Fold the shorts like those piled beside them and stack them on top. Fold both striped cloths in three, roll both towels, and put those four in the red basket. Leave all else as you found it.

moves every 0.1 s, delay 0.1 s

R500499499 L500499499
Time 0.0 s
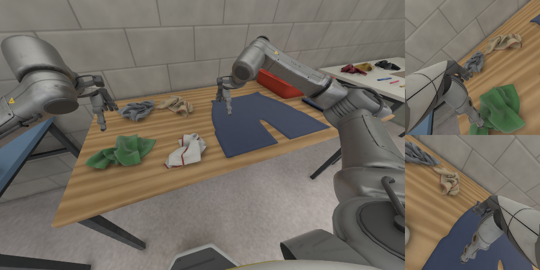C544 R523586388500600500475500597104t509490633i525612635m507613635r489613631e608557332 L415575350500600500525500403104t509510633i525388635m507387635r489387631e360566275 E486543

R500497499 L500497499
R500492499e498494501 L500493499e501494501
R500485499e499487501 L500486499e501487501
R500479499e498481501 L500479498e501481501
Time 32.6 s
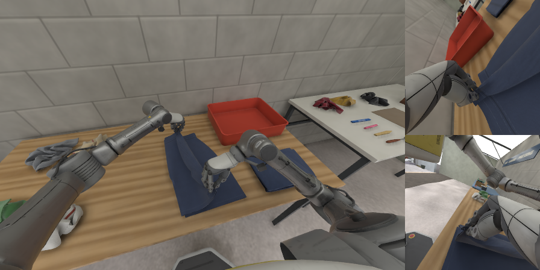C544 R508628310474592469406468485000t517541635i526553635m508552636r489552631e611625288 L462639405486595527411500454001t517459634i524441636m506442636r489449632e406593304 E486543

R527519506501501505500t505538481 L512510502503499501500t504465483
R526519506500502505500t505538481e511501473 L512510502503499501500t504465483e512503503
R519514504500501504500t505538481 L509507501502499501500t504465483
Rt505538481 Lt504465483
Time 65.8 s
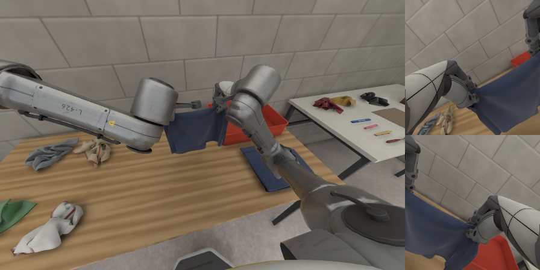C544 R513575367484594531476466591005t516536634i526555636m506559636r489553632e573611327 L470575354496594535529534411003t516464635i526446636m508444636r488447632e393519301 E486543

Rt505537483 Lt505461482
Rt505537483 Lt505461482
Rt505537483 Lt505461482
Rt505537483 Lt505461482
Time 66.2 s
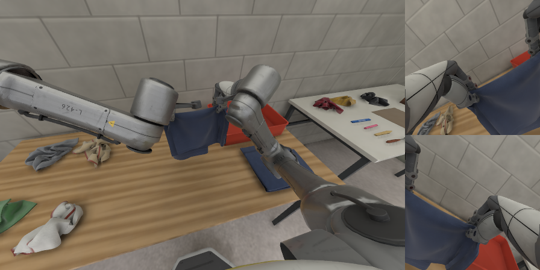C544 R513575367484594531476466591005t516536634i526555636m506559636r489553632e573611327 L470575354496594535529534411003t516464635i526446636m508444636r488447632e393519301 E486543

Rt505537483 Lt505461482
Rt505537483 Lt505461482
Rt505537483 Lt505461482
Rt505537483 Lt505461482
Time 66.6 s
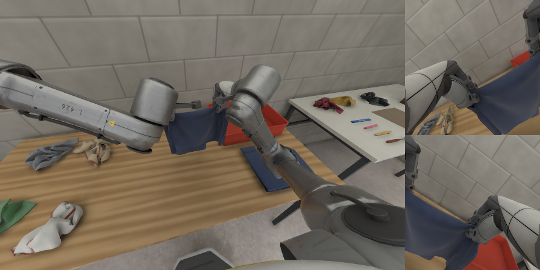C544 R513575367484594531476466591005t516536634i526555636m506559636r489553632e573611327 L470575354496594535529534411003t516464635i526446636m508444636r488447632e393519301 E486543

Rt505537483 Lt505461482
Rt505537483 Lt505461482
Rt505537483 Lt505461482
Rt505537483 Lt505461482
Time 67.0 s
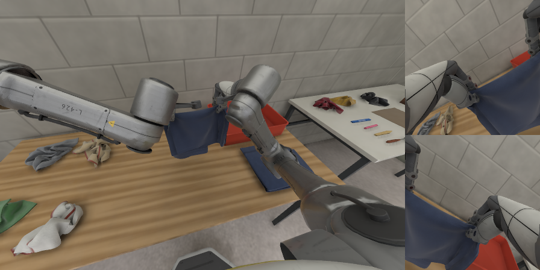C544 R513575367484594531476466591005t516536634i526555636m506559636r489553632e573611327 L470575354496594535529534411003t516464635i526446636m508444636r488447632e393519301 E486543

Rt505537483 Lt505461482
Rt505537483 Lt505461482
Rt505537483 Lt505461482
Rt505537483 Lt505461482
